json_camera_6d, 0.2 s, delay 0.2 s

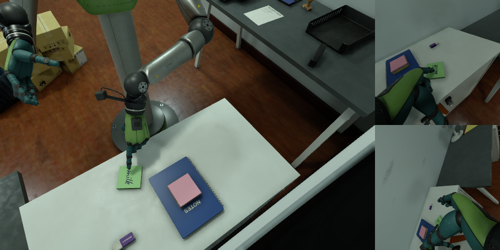R -382 -114 584, 84 53 -9, -54 84 -9, 96, tips 15 -12 123, 21 106 124, 4 106 125, -13 107 122, -28 104 102. L -209 73 763, -39 54 74, -32 -84 44, 96, tips 13 31 113, 23 -124 115, 6 -44 74, -10 -40 66, -22 -39 60. Camera 714, 1 -56 -83
{"right": {"position": [-0.382, -0.114, 0.584], "rotation": [-0.032, -0.122, -0.992, -0.541, 0.837, -0.086], "gripper": 0.096, "thumb": [0.015, -0.012, 0.123], "index": [0.021, 0.106, 0.124], "middle": [0.004, 0.106, 0.125], "ring": [-0.013, 0.107, 0.122], "little": [-0.028, 0.104, 0.102]}, "left": {"position": [-0.209, 0.073, 0.763], "rotation": [-0.861, 0.069, -0.504, -0.325, -0.837, 0.440], "gripper": 0.096, "thumb": [0.013, 0.031, 0.113], "index": [0.023, -0.124, 0.115], "middle": [0.006, -0.044, 0.074], "ring": [-0.010, -0.040, 0.066], "little": [-0.022, -0.039, 0.060]}}

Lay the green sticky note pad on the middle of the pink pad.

{"right": {"position": [-0.382, -0.114, 0.584], "rotation": [-0.032, -0.122, -0.992, -0.541, 0.837, -0.085], "gripper": 0.096, "thumb": [0.015, -0.012, 0.123], "index": [0.021, 0.106, 0.124], "middle": [0.004, 0.106, 0.125], "ring": [-0.013, 0.107, 0.122], "little": [-0.028, 0.104, 0.102]}, "left": {"position": [-0.201, 0.091, 0.750], "rotation": [-0.877, 0.018, -0.480, -0.269, -0.846, 0.460], "gripper": 0.066, "thumb": [0.015, 0.008, 0.125], "index": [0.015, -0.101, 0.125], "middle": [0.006, -0.044, 0.074], "ring": [-0.010, -0.040, 0.066], "little": [-0.022, -0.039, 0.060]}}
